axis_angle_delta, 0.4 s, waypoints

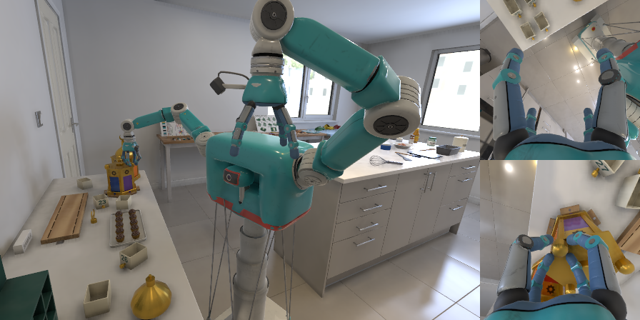R 229 -735 174, -1 0 -100, 70 -71 -1, 32, tips 0 -23 123, 23 0 123, 0 23 123, -23 0 123. L 378 318 483, 0 0 -100, 0 -100 0, 126, tips 0 73 123, 73 0 123, 0 -73 123, -73 0 123. Base. Camera 731 604 577, -69 -67 -27, -70 71 4

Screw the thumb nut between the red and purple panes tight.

right position: 0.0 0.0 0.0; rotation: -0.02 0.01 -1.00 2.5; gripper: 2.0; thumb: 0.0 0.7 0.0; index: -0.5 0.0 0.0; middle: 0.0 -0.6 0.0; ring: 0.5 0.0 0.0
left position: 0.0 0.1 0.0; rotation: 0.71 -0.16 -0.68 0.2
base: 0.0 0.0 0.0
